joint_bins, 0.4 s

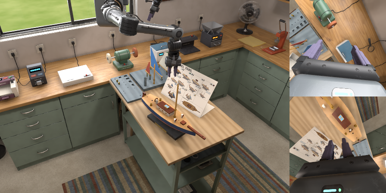R joints 106 67 -120 99 -75 4 20, 452 -447 397, 0 -1 -100, -98 -18 0, 28. L joints -23 130 0 128 -62 26 124, 266 428 459, -34 5 -94, 21 98 -3, 94. Torso joints 773. Base. Camera 363 -1795 1237, -5 79 -61, 100 7 0

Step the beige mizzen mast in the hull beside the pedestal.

115 110 129 168 142 113 194 76 131 129 128 129 127 130 128 255 124 128 128 128
